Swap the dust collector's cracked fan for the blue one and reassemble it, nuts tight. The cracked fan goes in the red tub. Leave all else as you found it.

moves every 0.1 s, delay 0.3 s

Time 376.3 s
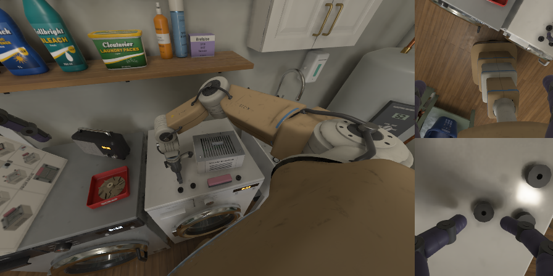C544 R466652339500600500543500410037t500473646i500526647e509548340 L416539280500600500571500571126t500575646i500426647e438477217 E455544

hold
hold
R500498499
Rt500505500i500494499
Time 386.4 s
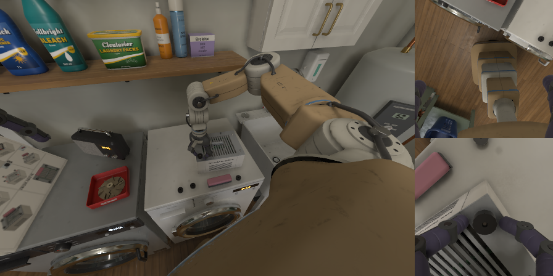C544 R493629354499600501406499533034t500475646i500525646e541535352 L416539280500600500571500571126t500575646i500426647e438477217 E455544

R500498498501441500500
R500499498501440500500
R500499498501439499500
R500498498500440499500
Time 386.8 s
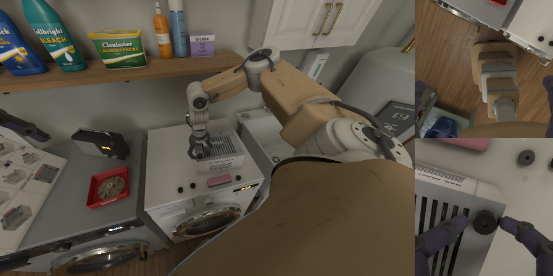C544 R493629354499600500415500448034t500474646i500525646e539532352 L416539280500600500571500571126t500575646i500426647e437477217 E455544

R501498498500441500500
R500498499501440500500e499503500
R500498499501441500500
R501498498500440500500e499503500
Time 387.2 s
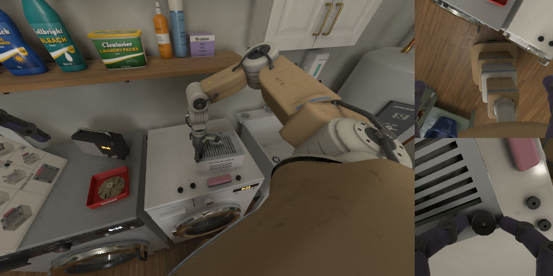C544 R493629354500600500487500401034t500474646i500525646e538529351 L416539280500600500571500571126t500575646i500426647e438477217 E455544

R500498498500439500500
R500499499501440500500e498502500
R500498499501439500500
R501498498501440500500e499501500
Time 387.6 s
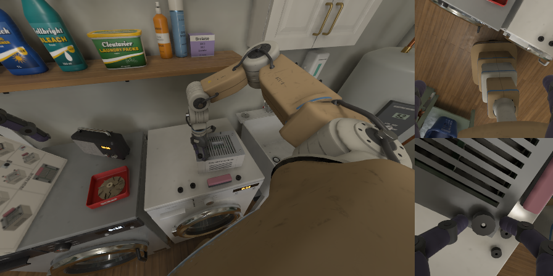C544 R493629354500600500569500428034t500474646i500525646e538529351 L416539280500600500571500571126t500575646i500426647e438477217 E455544

R500498498501441500500
R500499498500442500500e499500500
R500498498500440500500e499503500
R500498499501441500500
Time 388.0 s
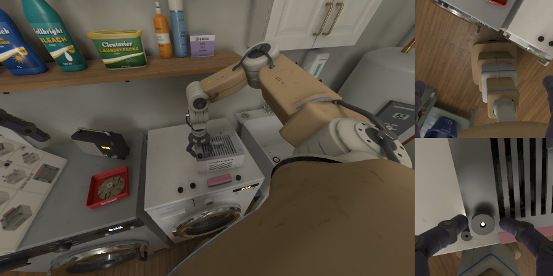C544 R493629354500600500599500510034t500474646i500525646e538529351 L416539280500600500571500571126t500575646i500426647e438477217 E455544

R500498499501443500500
R500499498500465500500
R501499498500487500500
hold
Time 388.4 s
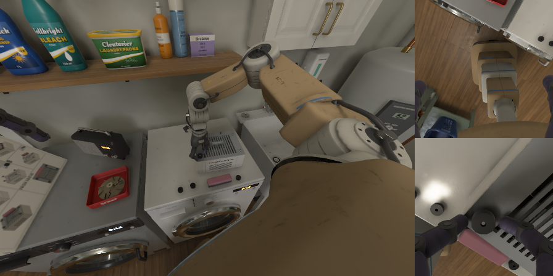C544 R493629354500600500555500583034t500474646i500525646e538529351 L416539280500600500571500571126t500575646i500426647e438477217 E455544

R500498499
Rt500504500i500496500
hold
R499497498500500499500i500496500
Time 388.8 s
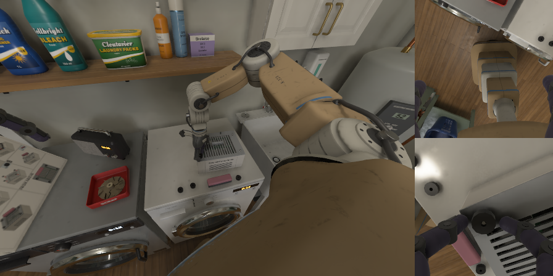C544 R493629354499600500527500596034t500474646i500525646e538528351 L416539280500600500571500571126t500575646i500426647e438477217 E455544

Rt500504500i500496500
Rt500504500i500496500
Ri500496500
R501498499500504500500t500501500i500498500
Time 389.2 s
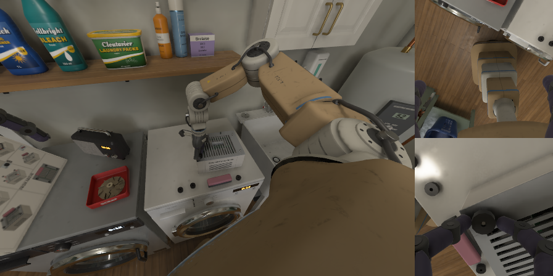C544 R492628354500600500527500596027t500478646i500522646e537528351 L416539280500600500571500571126t500575646i500426647e438477217 E455544

R500499499500525500500t500506498i500490497
R500499499500547500500t500511496i500484494
R500499499500558500500t500513495i500482493
R500498499500560500500t500514495i500481493
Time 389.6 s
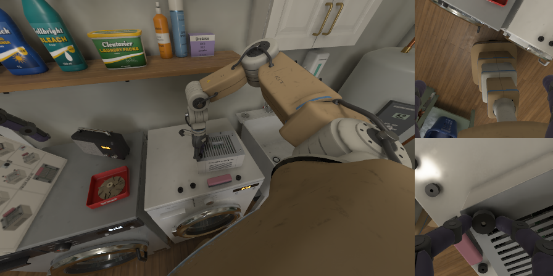C544 R492628354500600500534500594024t500479646i500520647e537528351 L416539280500600500571500571126t500575646i500426647e438477217 E455544

R500498498500560500500
R500499498500561500500
R500498498500559500500e500506500
R500498498500560500500
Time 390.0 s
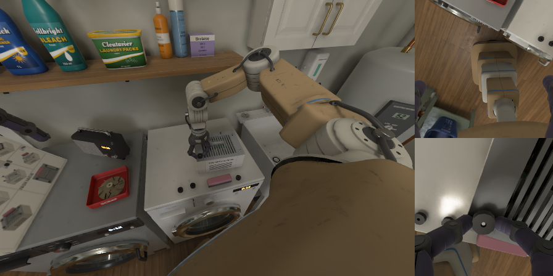C544 R492629354500600500593500537021t500480646i500518646e539532352 L416539280500600500571500571126t500575646i500426647e438477217 E455544

R500498498500559499500
R500498499500560499500
R500499498500560500500e498498500
R500499498501561500500
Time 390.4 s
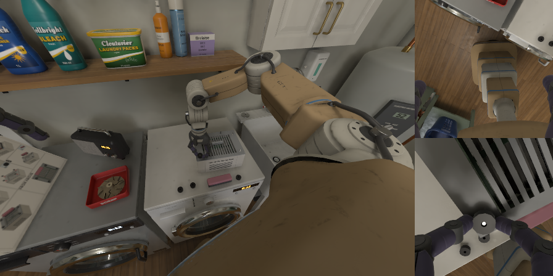C544 R492628354500600500587500451021t500481646i500519646e540534352 L416538280500600500571500571126t500575646i500426647e438477217 E455544

R500498498500560500500e497500500 Le498501503
R500498498500560500500e499501500
R500499499500559500500
R500498498500559500500e498499500
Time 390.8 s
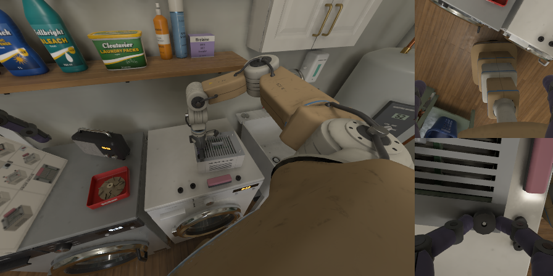C544 R492629354500600500515500401021t500481646i500519646e540536352 L416540280500600500571500571126t500575646i500426647e437477217 E455544

R500498498500560500500
R500499499500559500500e498502500 Le499502503
R500499499500560500500e498499500
R500498498500560500500
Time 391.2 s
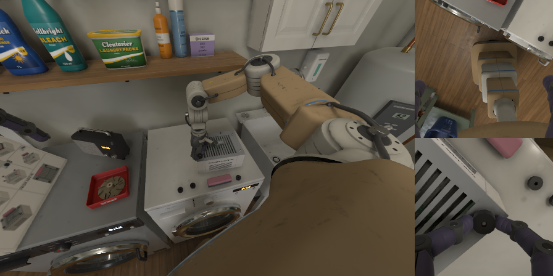C544 R492629354500600500433500426021t500481646i500519646e540536352 L416539280500600500571500571126t500575646i500426647e438477217 E455544

R500498498500561500500e498499500
R500499499500559500500e497497500
R500499499500559500500
R500499498500555500500
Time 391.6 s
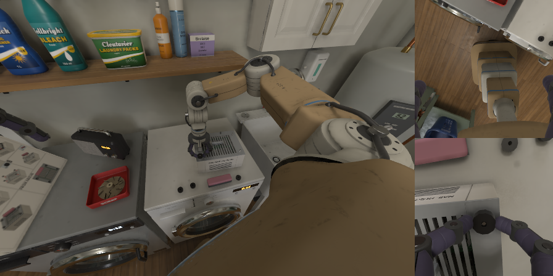C544 R492629354500600500400500506021t500481646i500519646e540536352 L416539280500600500571500571126t500575646i500426647e438477217 E455544

R500498499500536500500
R500498499500514500500
hold
hold
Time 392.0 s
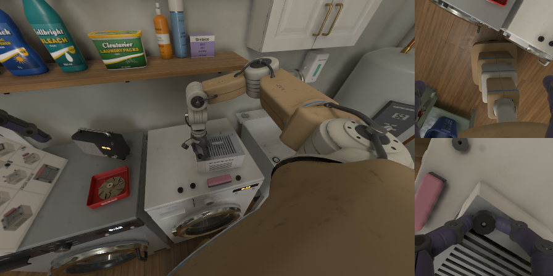C544 R492629354500600500436500577021t500481646i500519646e540538352 L416540280500600500571500571126t500575646i500426647e437477217 E455544

Rt500507498i500490497
R500499499500499500500t500499500i500499500
Rt500498500i500502500
R501499498500494500500t500496500i500504500
R501498498500475500500t500496500i500506500
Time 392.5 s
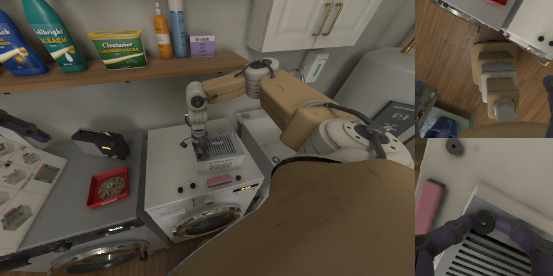C544 R492629354500600500440500580021t500480646i500519646e540538352 L416539280500600500571500571126t500575646i500426647e437477217 E455544

R500498498500455500500t500496500e496491500
R500498498500445500500t500498500
R500498498500440500500
R500498498500440500500
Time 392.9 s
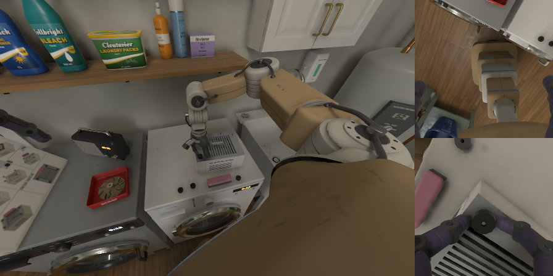C544 R492629354500600500422500562030t500476646i500523647e541538352 L416539280500600500571500571126t500575646i500426647e437477217 E455544

R500499498500441500500
R500499499500440501500e497491499
R500498499500441501500
R501498498501441500500
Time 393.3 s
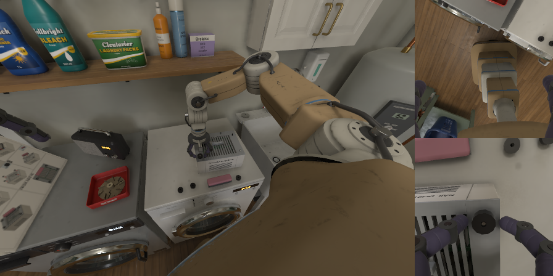C544 R492629354501600500402500479034t500474646i500525647e539534352 L416539280500600500571500571126t500575646i500426647e438477217 E455544

R500498498501441500500
R500498498500441500500
R500498498500441500500
R500498499501441500500e498503500
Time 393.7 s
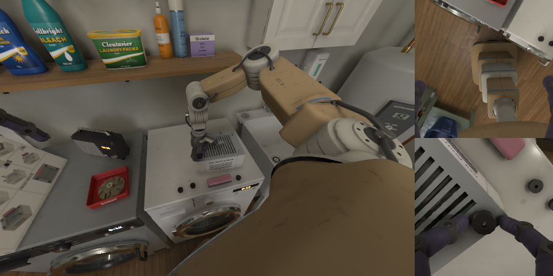C544 R493629354500600500455500411034t500474646i500525647e538531351 L416539280500600500571500571126t500575646i500426647e438477217 E455544

R500498499501440500500
R501499499500441500500
R501499498500440500500e499501500
R500498498500441500500
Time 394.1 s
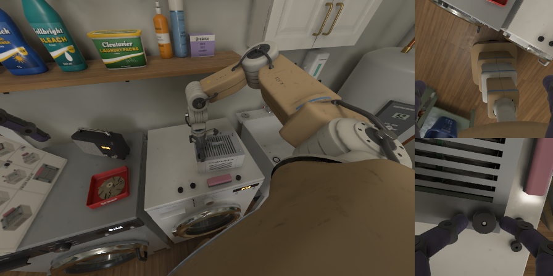C544 R492629354500600500541500409034t500474646i500525647e538529351 L416539280500600500571500571126t500575646i500426647e438477217 E455544

R500498498500441500500e498504500
R500498499500440500500
R501499499500440500500e499501500
R500498498501440501500
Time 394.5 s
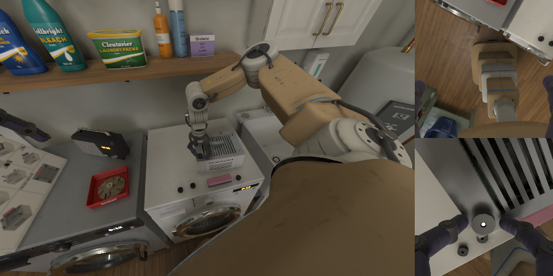C544 R492629354500600500597500474034t500474646i500525647e538529351 L416539280500600500571500571126t500575646i500426647e438477217 E455544

R500498498500440501500e499501500
R500498499500441500500
R500499499500445500500
R500498498500465500500
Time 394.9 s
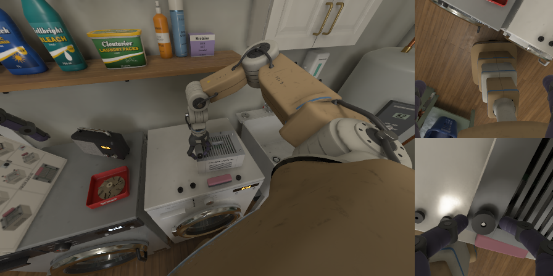C544 R492629354500600500580500560034t500474646i500525647e538529351 L416539280500600500571500571126t500575646i500426647e438477217 E455544

R500498498500487500500
hold
hold
R501498498t500505500i500495500
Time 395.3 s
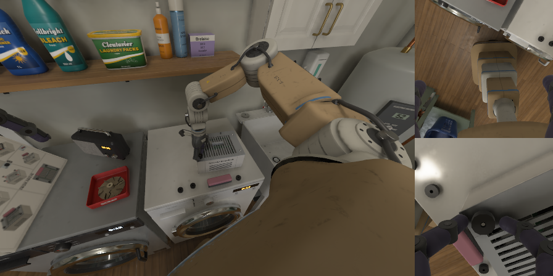C544 R492629354500600500529500596034t500474646i500525647e537528351 L416539280500600500571500571126t500575646i500426647e438477217 E455544

hold
Rt500505500i500495500
Rt500505500i500495500
R501498498t500500499i500495500
R501498498501504500500t500503499i500497499
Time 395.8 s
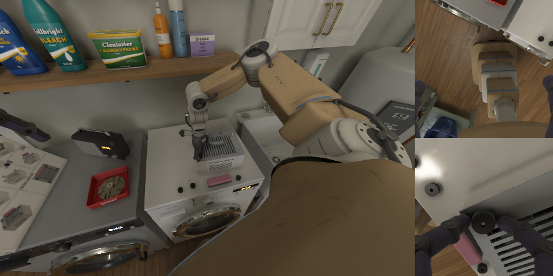C544 R493629354500600500528500596028t500478646i500522647e537528351 L416539280500600500571500571126t500575646i500426647e438477217 E455544

R500498498501524500500t500508497i500489496
R500499498500547500500t500513496i500483493
R500499498500558500500t500513496i500483493
R500498499500559500500t500512495i500482492
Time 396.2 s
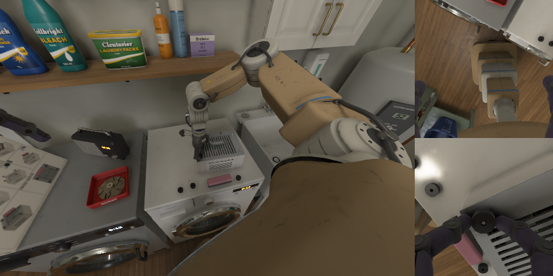C544 R493629354500600500531500595024t500479646i500520647e537528351 L416539280500600500571500571126t500575646i500426647e438477217 E455544

R500498499500561500500i500482493
R501498499500560500500
R501498499500560500500
R501498498500560500500
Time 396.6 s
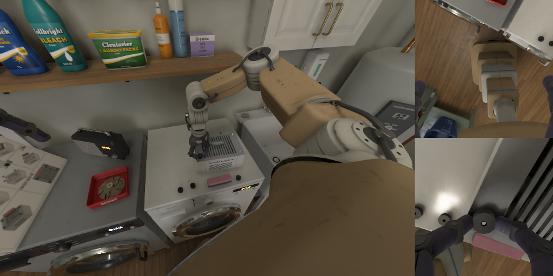C544 R493629354500600500589500546020t500481646i500518646e539532352 L416539280500600500571500571126t500575646i500426647e438477217 E455544

R500498498501560500500
R500498499500561500500e498503500 Le499503503
R501498499500559500500e497497499
R501498499500560500500
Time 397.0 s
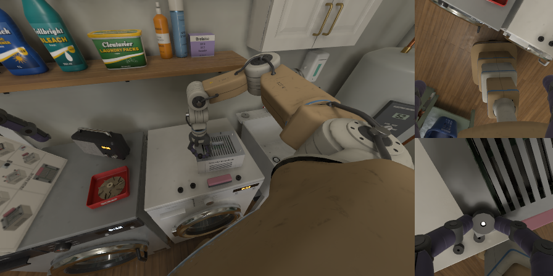C544 R493629354500600500592500461020t500481646i500517646e541536352 L416539280500600500571500571126t500575646i500426647e438477217 E455544

R501498498500559500500e498501499
R501498499499560500500e497498499
R501498499499560500500
R501498498500559499500e496500500
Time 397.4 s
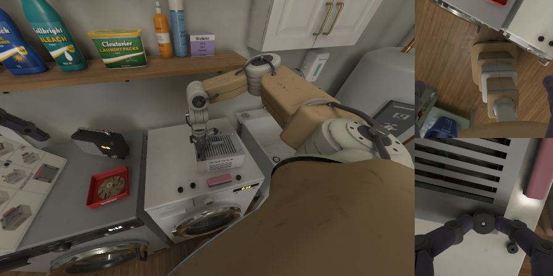C544 R493629354499600500527501404020t500481645i500518646e541536352 L416539280500600500571500571126t500575646i500426647e438477217 E455544

R501498498500561499500
R501498498500560500500e499502500
R501498498500559500500e498498500
R501498498500561500500
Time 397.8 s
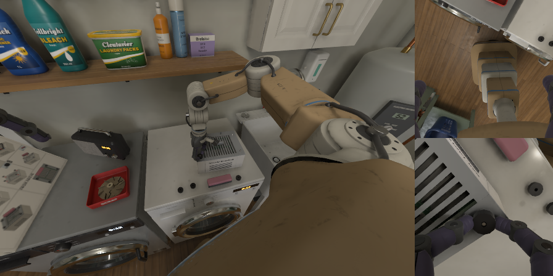C544 R493629354500600500442500419020t500481645i500518646e541537352 L416539280500600500571500571126t500575646i500426647e438477217 E455544

R501498498500559500500e499501500
R501498498500559500500e499497501
R501498498500560500500
R500498498500555500500
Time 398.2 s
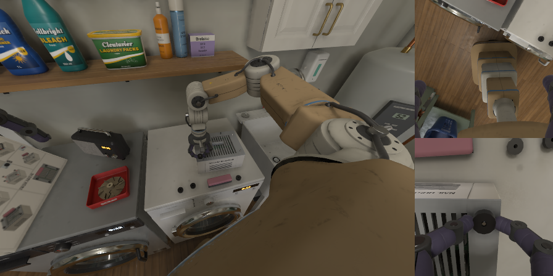C544 R493629354500600500400500495020t500482645i500518646e541537352 L416539280500600500571500571126t500575646i500426647e438477217 E455544

R500498498500535500500e498502501
hold
R500498498500502500500
hold
